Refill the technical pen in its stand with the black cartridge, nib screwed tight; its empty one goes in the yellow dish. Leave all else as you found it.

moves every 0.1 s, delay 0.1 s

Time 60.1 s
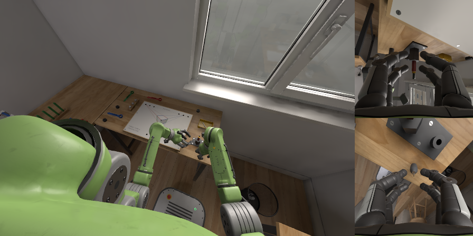C554 R543692316500600500597500524027t518479646i518522647m482521646r482479646e549627240 L517683339570571512483500599024t518520647i518480647m482480647r482520647e458644256

R500509499
hold
hold
hold
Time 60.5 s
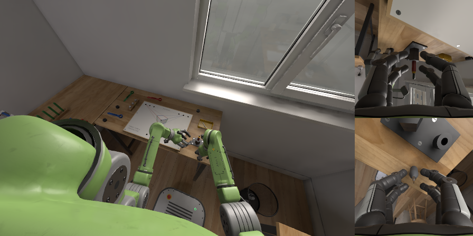C554 R543696316500600500597500524027t518479646i518522647m482521646r482479646e549628240 L517683339570571512483500599024t518520647i518480647m482480647r482520647e458644256

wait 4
R500500499t500504500i500495500m500495500r500504500
hold
Ri500495500m500495500r500504500
R500500499t500504500i500495500m500495500r500504500
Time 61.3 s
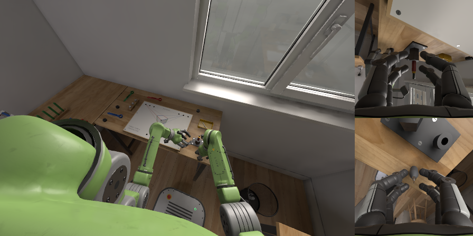C554 R543697316500600500597500524021t518482646i518518647m482518647r482482646e549629240 L517683339570571512483500599024t518520647i518480647m482480647r482520647e458644256

Ri500495500m500495500r500504500
Rt500504500i500495500m500495500r500504500
Rt500498500i500500499m500495500r500504500
Ri500500499m500495500r500504500
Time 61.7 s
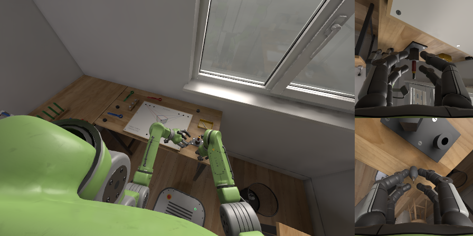C554 R543697316500600500597500524015t518484647i518515647m482513647r482486646e549629240 L517683339570571512483500599024t518520647i518480647m482480647r482520647e458644256

Rm500495500r500504500
Rm500495500r500504500
Rm500496500r500504500
Rr500505500
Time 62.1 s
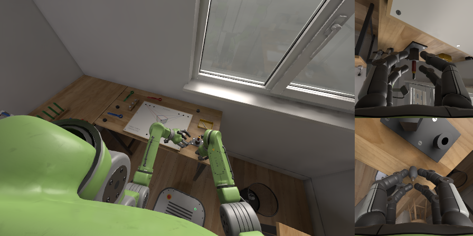C554 R543697316500600500597500524017t518482646i518515647m482507647r482491646e549629240 L517683339570571512483500599024t518520647i518480647m482480647r482520647e458644256

Rt500501500i500498500m500498499r500501500
R500498500t500511497i500484494m500484492r500515493
R500489499t500521491i500471485m500471482r500528483
R500478499t500526486i500464478m500464474r500535475
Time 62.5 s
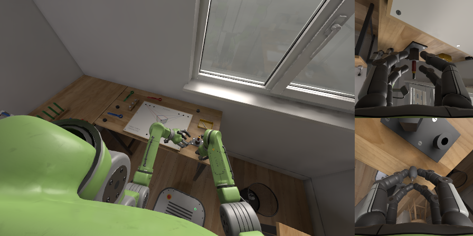C554 R543696316500600500597500524013t518484646i518513646m482504646r482493646e549629240 L517683339570571512483500599024t518520647i518480647m482480647r482520647e458644256

R500464499
R500453500m500465475r500535476 Le500504500
R500446501
R499447505i500464478
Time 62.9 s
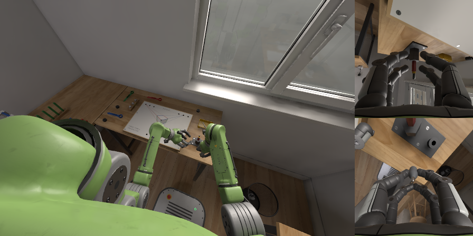C554 R543680317500600501597500524011t518485645i518513646m482503646r482494646e549624239 L517683339570571512483500599024t518520647i518480647m482480647r482520647e458644256

R495456517
R491470529
R489483539
R489494540
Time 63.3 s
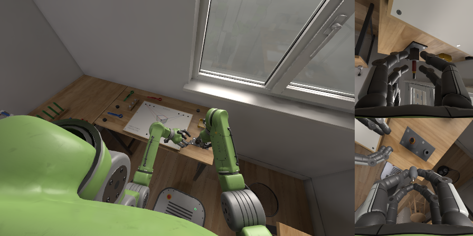C554 R541664325500600500597500524011t518485645i518512646m482503646r482494646e548616248 L517683339570571512483500599024t518520647i518480647m482480647r482520647e458644256

R491502532
R494507521
R497508509
R499508502
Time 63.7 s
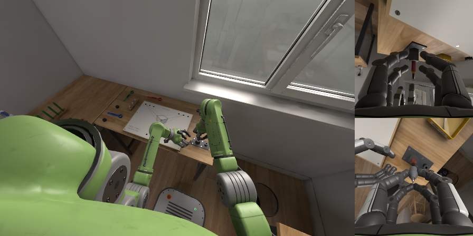C554 R537665337500600499597500524011t518485645i518512646m482503646r482494646e546613261 L517683338570571512483500599024t518520647i518480647m482480647r482520647e458644255

R500505499
hold
R500500499501500500500
hold
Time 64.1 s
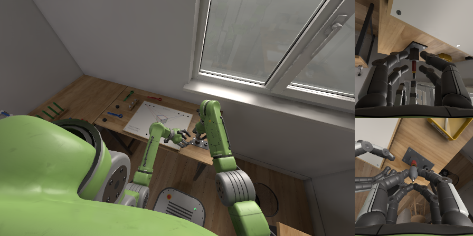C554 R537667338500600500597500524011t518485645i518512646m482503646r482494646e546615262 L517683339570571512483500599024t518520647i518480647m482480647r482520647e458644256

hold
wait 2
R501505499
R501511499
R501513499
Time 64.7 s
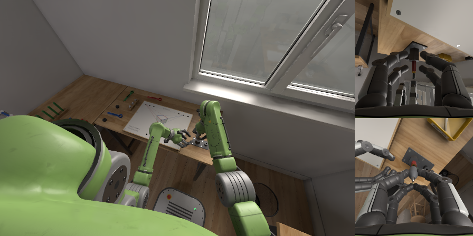C554 R537668338500600500597500524011t518485645i518512646m482503646r482494646e546615261 L517683339570571512483500599024t518520647i518480647m482480647r482520647e458644256

R501511499
R501508499
R501506498
hold
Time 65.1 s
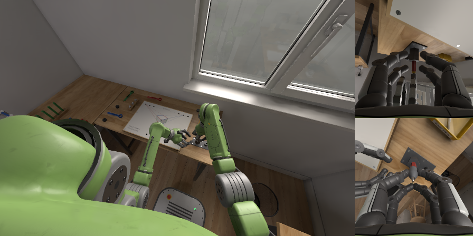C554 R538673338500600500597500524011t518485645i518512646m482503646r482494646e546617261 L517683338570571512483500599024t518520647i518480647m482480647r482520647e458644256

hold
R500500499
hold
hold
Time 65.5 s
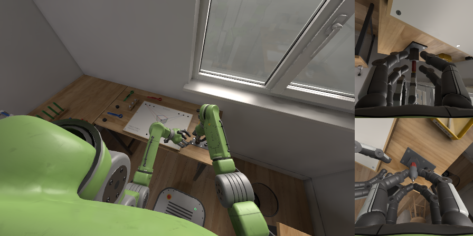C554 R538674338500600500597500523011t518485645i518513646m482503646r482494646e546618261 L517683339570571512483500599024t518520647i518480647m482480647r482520647e458644256

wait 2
R497500498500515500500t501528484i500459472m500460468r500540470
R495500498500532500500t501529483i500458470m500459467r500541468
R493500500500546500500
R492500501500554500500m500459466
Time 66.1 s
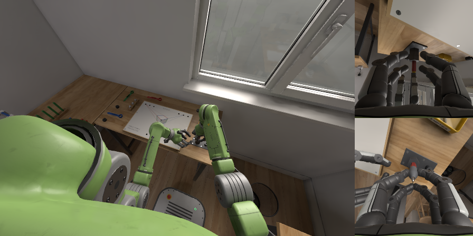C554 R537674337500600500600500503011t519486645i518512646m482503646r482494646e546619261 L517683339570571512483500599024t518520647i518480647m482480647r482520647e458644256

R492500503500559500500
R493500505500559500500
R494500507500559500500
R495500508500559500500
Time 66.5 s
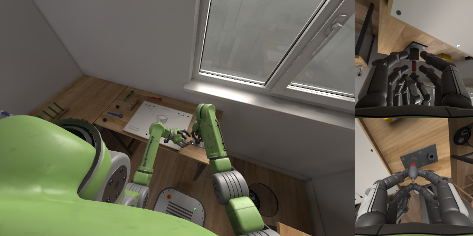C554 R533674339501600500572500430011t519486645i518512646m482503646r482494646e545621263 L518683339570571512483500599024t518520647i518480647m482480647r482520647e458644256

R498500509500560500500
R500500509501560500500e499500508
R502500509501559500500e500500508 Le500498500
R503500508500559500500
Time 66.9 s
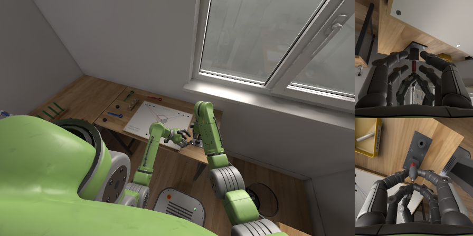C554 R532674342500600500495500400011t519486645i518513646m482503646r482494646e544623267 L518683339570571512483500599024t518520647i518480647m482480647r482520647e458644256

R506500507500560500500
R507500506501559500500
R508500504501559500500
R509500502500559500500
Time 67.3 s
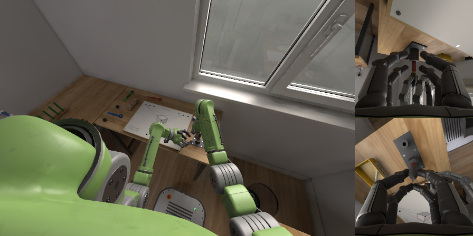C554 R533674345500600499423500437011t519486645i518513646m482503646r482494646e544624270 L518683339570571512483500599024t518520647i518480647m482480647r482520647e458644256

R510500500500559500500
R510500499500559500500
R510500497501560500500
R509500495500560500500
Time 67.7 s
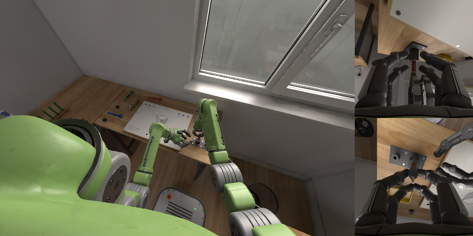C554 R537674346500600500401500515011t519486645i518513646m482503646r482494646e546626271 L517683338570571512483500599024t518520647i518480647m482480647r482520647e458644255

R508500493500559500500
R506500492500559500500
R505500490500559500500t499529484i501457470
R503500490500558500500
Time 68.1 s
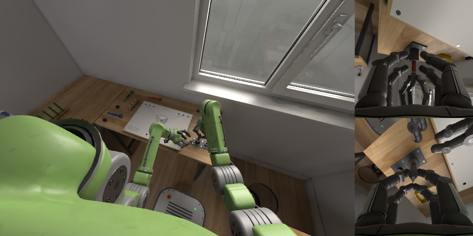C554 R540674344500600500446500584011t519486645i518513646m482503646r482494646e547629269 L517683338570571512483500599024t518520647i518480647m482480647r482520647e458644255

R501500491500551500500
R500500492500541500500t500523489i501466480m500467477r500533478
R500499495500524500500t500508497i500487495m500487494r500513494
Rt501500500i500500501m500501500r500499500
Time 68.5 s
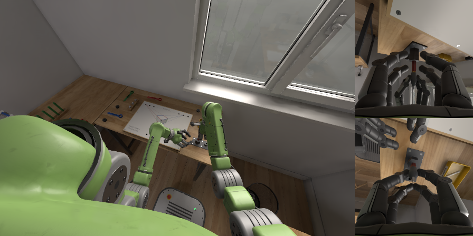C554 R541674341500600501516499599011t518486645i518513646m482503646r482494646e547632267 L517683338570571512483500599024t518520647i518480647m482480647r482520647e458644256

Rt500499500i500501500
R500499499500497500500t500499499i500501499m500501499r500499499
R501499501500484500500t500498499i500501499m500501499r500499499
R501499504500469500500t500495500i500504500m500506500r500494500
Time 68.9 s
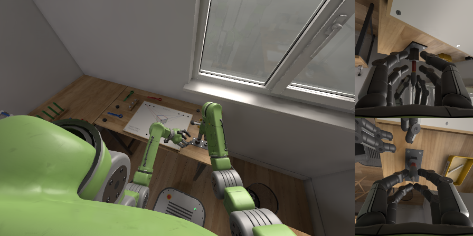C554 R541674341500600501522500597016t518483646i518515646m482506646r482491646e547633267 L517683338570571512483500599024t518520647i518480647m482480647r482520647e458644256

R499498507500454500500t500494501i500506501m500512501r500490501
R498499508500445500500t500496501i500504500m500512501r500491501
R496499507500440500500t500499501m500509500r500494500
R495499506501439500500t500502500r500497500
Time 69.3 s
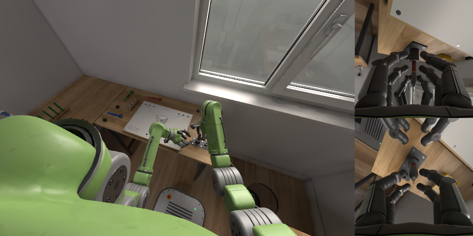C554 R540674344499600500465500594026t518478646i518520647m482515647r482483647e547630269 L517683338570571512483500599024t518520647i518480647m482480647r482520647e458644256

R493499505501439500500t500503500m500502500
R492499503500439500500
R491499501500439500500
R491499500500439500500
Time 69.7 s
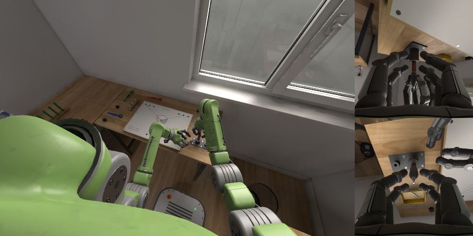C554 R538674346500600500406500533024t518480646i518520646m482520646r482480646e546627271 L517683338570571512483500599024t518520647i518480647m482480647r482520647e458644255

R491500498501439500500
R492500496501439500500
R492500493500439500500
R494499492500439500500
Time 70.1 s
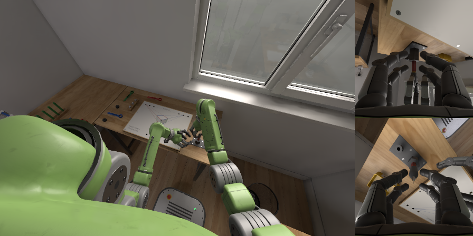C554 R534674346500600500414500450024t518480646i518520646m482520646r482480646e544625270 L517683338570571512483500599024t518520647i518480647m482480647r482520647e458644255

R496499490500439500500
R497499490500440500500e500493491 Le500499501
R499500490500439500500
R501500490500439500500
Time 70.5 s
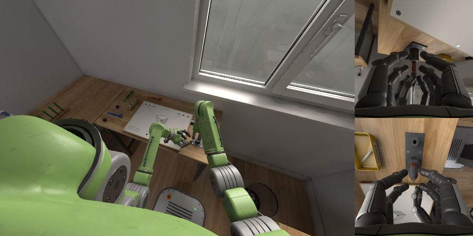C554 R532674343500600500482500402024t518480646i518520646m482520646r482480646e544624267 L517683338570571512483500599024t518520647i518480647m482480647r482520647e458644255

R503500490500439500500
R505499491500439500500
R507499492500439500500
R508499493500439500500
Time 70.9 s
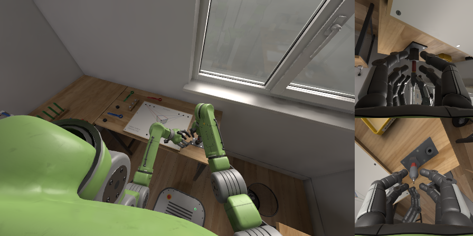C554 R533675339501600500563500423024t518480646i518520646m482520646r482480646e545622264 L517684338570571512483500599024t518520647i518480647m482480647r482520647e458645256

R509500495500440500500
R510500497500441500500
R508499499500447500500
R507499500500457500500t500502500i500498500m500498500r500503500
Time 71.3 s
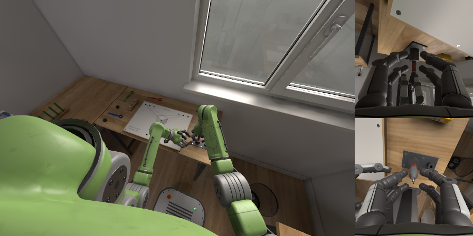C554 R536675338500600500600500497024t518480646i518520646m482520646r482480646e546619261 L517684339570571512483500599024t518520647i518480647m482480647r482520647e458645256

R504500500500475500500t500504500i500496500m500495500r500505500
Rt500504500
R500500499500499500500t500504500i500496500m500495500r500505500
Rt500504500i500496500
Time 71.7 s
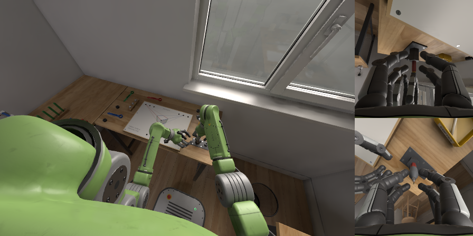C554 R538675338500600500593500537018t518484646i518517646m482516646r482484647e547618261 L517684338570571512483500599024t518520647i518480647m482480647r482520647e458645256

Rt500499500i500499500
Rt500511495i500484493m500484493r500516493
Rt500522488i500469483m500470482r500530482
Rt500528484i500463477m500467477r500533477
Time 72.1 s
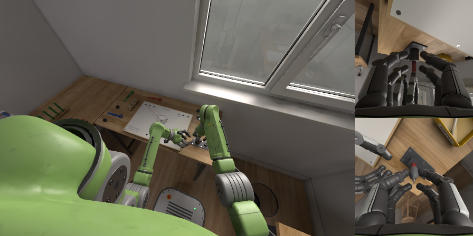C554 R538675338500600500593500536014t518485646i518515646m482510645r482491645e547618261 L517684338570571512483500599024t518520647i518480647m482480647r482520647e458645256

Rt500525486i500465479m500473482r500527482
Rt500526486i500463478m500471482r500529481
Rt500527485i500462476m500470480r500530480
hold
R500499498500502500500t501528484i500461475m500469478r500531478
R498499498500515500500t501529483i500459473m500468476r500533476
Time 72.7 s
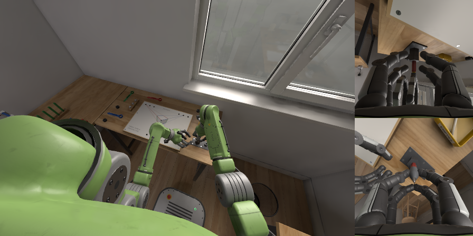C554 R538675338500600500593500536011t518487645i518514645m482505643r482495643e547618261 L517684338570571512483500599024t518520647i518480647m482480647r482520647e458645256

R495499498500531500500m500467476
R493499499500547500500t500530483
R491500500500556500500
R491500502500560500500
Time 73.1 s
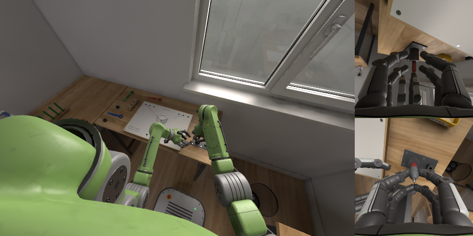C554 R536675338500600500599500488011t519487645i518514645m482505642r482495643e546619261 L517684339570571512483500599024t518520647i518480647m482480647r482520647e458645256

R492500503500561500500
R494500505500561500500
R495500506500561500500
R497499507501561500500
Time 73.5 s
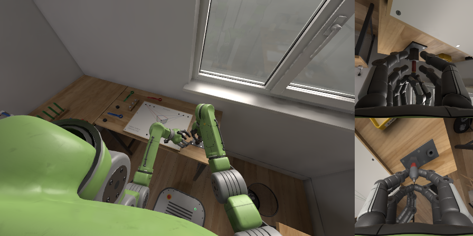C554 R533675340500600499555499417011t519487645i518514645m482505642r482495643e545622264 L517684338570571512483500599024t518520647i518480647m482480647r482520647e458645256

R498499508500561500500
R500500508500561500500
R503500508500561500500
R505500507500561500500
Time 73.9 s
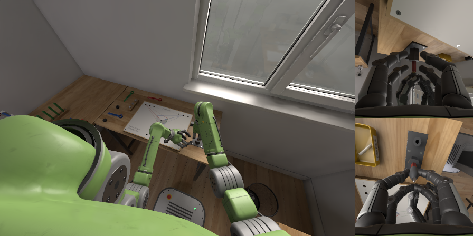C554 R532675343500600500473500404011t519487645i518514645m482505642r482495643e544624268 L517684338570571512483500599024t518520647i518480647m482480647r482520647e458645255

R506499506500561500500
R507500504500561500500
R509500503500561500500
R509500501500561500500
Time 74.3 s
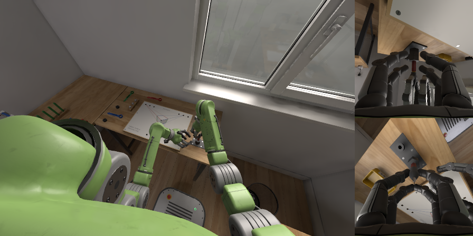C554 R534676346500600500409499459011t519487645i518514645m482505642r482495643e544626270 L517684338570571512483500599024t518520647i518480647m482480647r482520647e458645255

R509500499500561499500
R509500497500561500500
R509500495500561500500
R508500493500561500500
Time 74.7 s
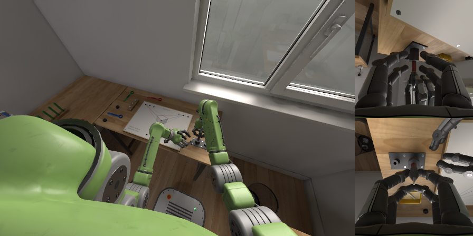C554 R538676346499600500410499543011t519487645i518514645m482505642r482495643e546628271 L517684338570571512483500599024t518520647i518480647m482480647r482520647e458645255

R506500492500561500500
R504500491500561500500i501459472
R503500491500560500500
R501500491500552500500
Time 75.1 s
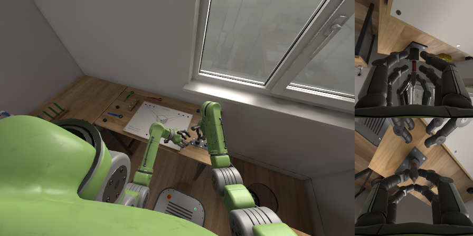C554 R541676343499600500474500596011t519487645i518514645m482505642r482495643e547631269 L517684338570571512483500599024t518520647i518480647m482480647r482520647e458645256

R500500493500542500500t500523488i501467481m500474483r500526483
R500500496500525500500t500508497i500488496m500490496r500510496
R500499498t500499500i500500501m500500501r500500501
Rt500499500i500501500m500501500r500499500
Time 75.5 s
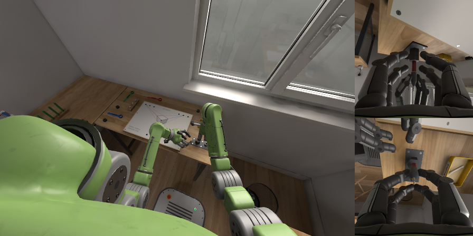C554 R541676341499600501523500597012t519486646i518514646m482506643r482495644e547633267 L517684339570571512483500599024t518520647i518480647m482480647r482520647e458645256

R500499500500497499500t500499499i500501499m500501499r500499499
R501499502500485500500t500499499i500502499m500501499r500499499
R501499504500469500500t500498500i500503500m500502500r500498500
R500499506500454500500t500498500m500502500r500498500
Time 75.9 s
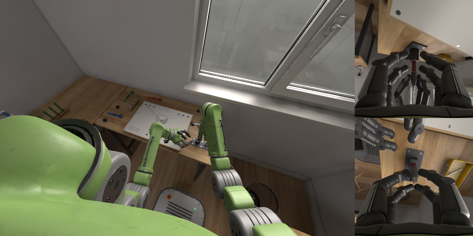C554 R541675342500600500510500600017t519484645i518517645m482508643r482492643e547633267 L517684338570571512483500599024t518520647i518480647m482480647r482520647e458645256

R498499507500444500500i500501500m500504500r500496500
R496499507500440500500t500499501i500501501m500508502r500492502
R494499506500440500500t500499501m500508503r500491503
R493499505500439500500t500499501i500501501m500507503
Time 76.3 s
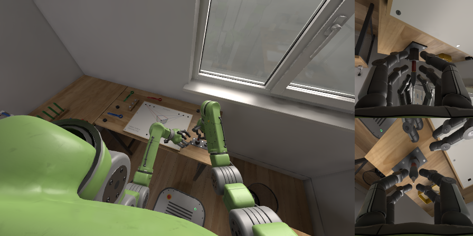C554 R540675345500600500437500577021t519482646i518519646m482514644r482487645e547630270 L517684338570571512483500599024t518520647i518480647m482480647r482520647e458645255

R492499504501439500500t500499500r500496501
R491499502501439500500m500503500r500497500
R491499499500440500500m500502500r500498500e497491500 Le500501501
R491499497500440500500
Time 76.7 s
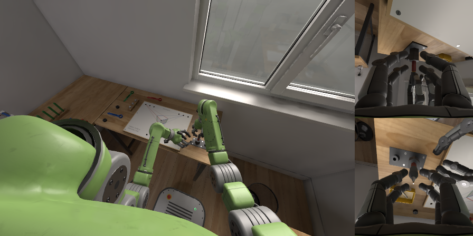C554 R536675347500600500400500502023t519481646i518520647m482519646r482481646e545628271 L517684338570571512483500599024t518520647i518480647m482480647r482520647e458645255

R492499495500439500500
R493500494500439500500
R494499493500440500500
R495499491500440500500
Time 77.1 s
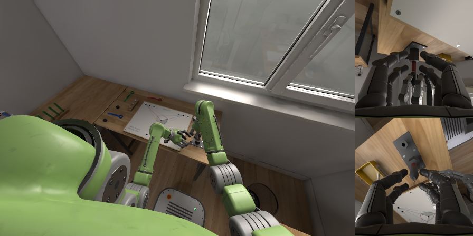C554 R533676345500600500433500426023t519480646i518520647m482520646r482480646e544625270 L517684338570571512483500599024t518520647i518480647m482480647r482520647e458645255

R497499490500439501500
R499500489500439500500
R501500489500439500500
R503499490500440500500
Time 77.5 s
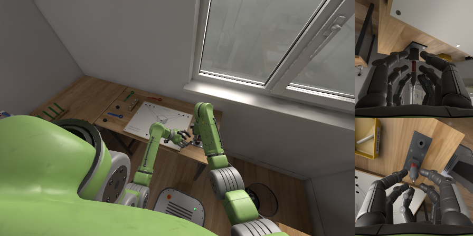C554 R532676341500600500513500401023t519480646i518520647m482520646r482480646e544624266 L517684338570571512483500599024t518520647i518480647m482480647r482520647e458645255

R505499491500440500500
R506500492500439500500
R507500493500439500500
R509499495500439500500
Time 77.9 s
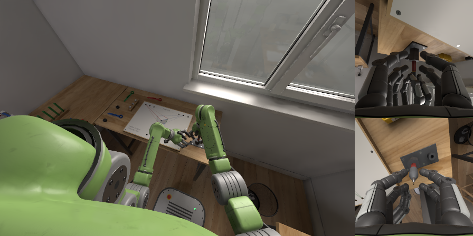C554 R534676338500600500584500445023t519480646i518520647m482520646r482480646e545622263 L517684338570571512483500599024t518520647i518480647m482480647r482520647e458645256

R510499497500441500500
R508499499500448500500
R507500500500458500500t500502500i500497500m500498500r500502500
R504500500500475500500t500504500i500495500m500495500r500504500
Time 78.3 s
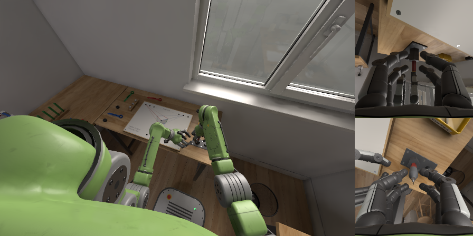C554 R537676338500600500598500520023t519480646i518520647m482520646r482480646e546620261 L517684339570571512483500599024t518520647i518480647m482480647r482520647e458645256

Ri500495500
R500499499t500504500i500495500m500495500r500504500
Rt500501500i500499500m500496500r500504500
R500499499500500500500t500506498i500490496m500492497r500508497
